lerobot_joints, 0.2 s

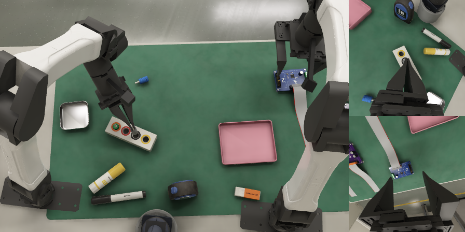R joints 0 28 70 85 88 -4, 398 -296 118, -6 3 -100, -7 100 4, 75. L joints 24 22 105 77 55 52, 237 86 84, -54 -39 -75, -59 81 0, 2. Camera 13 -46 946, 29 3 -96, 10 -100 -1
{"right_j1.pos": 0.2, "right_j2.pos": 28.3, "right_j3.pos": 70.4, "right_j4.pos": 84.6, "right_j5.pos": 88.2, "right_j6.pos": -3.9, "right_grip.pos": 100, "left_j1.pos": 23.6, "left_j2.pos": 22.3, "left_j3.pos": 104.7, "left_j4.pos": 77.0, "left_j5.pos": 55.0, "left_j6.pos": 51.7, "left_grip.pos": 3}

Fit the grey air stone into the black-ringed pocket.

{"right_j1.pos": 0.2, "right_j2.pos": 28.3, "right_j3.pos": 70.4, "right_j4.pos": 84.6, "right_j5.pos": 88.2, "right_j6.pos": -3.9, "right_grip.pos": 100, "left_j1.pos": 23.6, "left_j2.pos": 22.3, "left_j3.pos": 106.4, "left_j4.pos": 75.8, "left_j5.pos": 53.9, "left_j6.pos": 51.5, "left_grip.pos": 0}
